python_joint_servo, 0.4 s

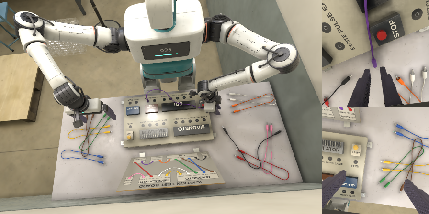R joints -17 128 23 113 -55 79 -147, 383 -333 259, 0 0 -100, 0 -100 0, 128. L joints 113 32 -135 134 78 -78 172, 326 258 57, 11 40 -91, -96 27 0, 21. Torso joints 336. Base. Camera 653 -1 1017, -37 -6 -93, 6 99 -9
right.servo_j([-0.289, 2.241, 0.407, 1.964, -0.958, 1.373, -2.573])
right.gripper.move(0.128)
left.servo_j([1.976, 0.565, -2.362, 2.336, 1.364, -1.355, 3.002])
left.gripper.move(0.021)
torso.move(0.336)
base.move(0.000, 0.000, 0.000)

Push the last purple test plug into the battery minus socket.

right.servo_j([-0.289, 2.240, 0.406, 1.965, -0.959, 1.373, -2.573])
left.servo_j([1.809, 0.612, -2.282, 2.305, 1.253, -1.442, 3.010])
